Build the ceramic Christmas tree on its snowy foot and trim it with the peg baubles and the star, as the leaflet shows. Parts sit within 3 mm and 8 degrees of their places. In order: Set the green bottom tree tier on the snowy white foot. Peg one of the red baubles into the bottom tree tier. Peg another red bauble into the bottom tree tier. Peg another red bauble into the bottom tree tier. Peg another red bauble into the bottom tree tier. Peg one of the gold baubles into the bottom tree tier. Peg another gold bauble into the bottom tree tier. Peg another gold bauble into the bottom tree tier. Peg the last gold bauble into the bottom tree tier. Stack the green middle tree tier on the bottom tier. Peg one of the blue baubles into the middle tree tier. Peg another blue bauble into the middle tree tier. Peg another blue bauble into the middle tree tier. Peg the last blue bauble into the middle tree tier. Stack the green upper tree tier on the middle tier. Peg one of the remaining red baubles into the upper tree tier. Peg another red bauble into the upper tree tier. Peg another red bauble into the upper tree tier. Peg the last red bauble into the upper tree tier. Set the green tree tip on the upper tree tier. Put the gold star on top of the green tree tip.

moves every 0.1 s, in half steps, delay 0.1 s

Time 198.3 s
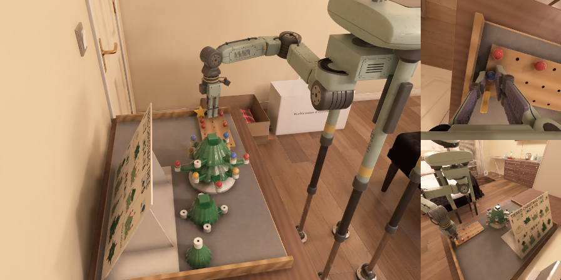C536 R500675548500600500541500409018e582616586

R500496500500500500493
R500474500500500500504
R500450500
R501442498
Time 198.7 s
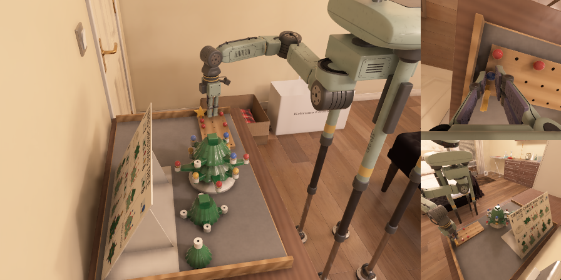C536 R500673548500600500541500409017e583615586

R500444493e498468493
R496450475e487468491
R494456454e475472487
R491460424e461470482
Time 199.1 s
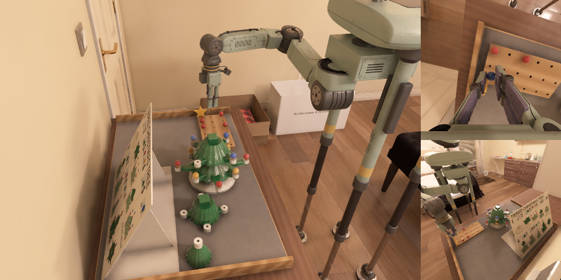C536 R500662546500600500541500409017e582609585

R491462404e447470474
R489462393e438472470
R489466396e439472465
R489466393e438468460
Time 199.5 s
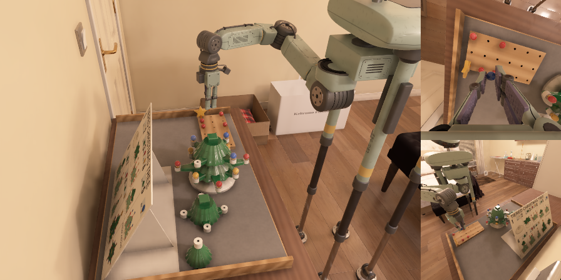C536 R498653528500600501541501409017e571603580

R489466393e437468454
R489464393e436466448
R489464393e437468444
R489464393e438472440
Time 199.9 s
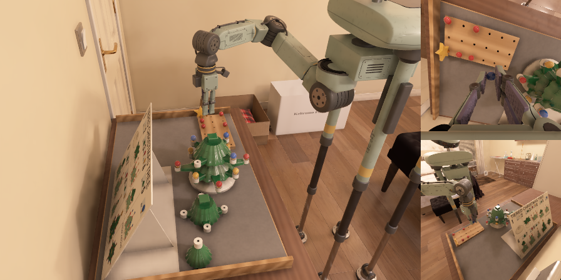C536 R496646506500600501541501409017e558595570

R489464393e432490438
R489464393e428504435
R488466395e436496428
R488468397e447484424
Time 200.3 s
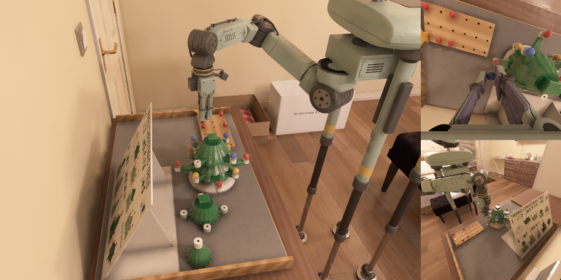C536 R494638483500600501541500409017e544592557

R492470403e457478424
R493478421e469482438
R494490444e479490455
R493496455e483496465
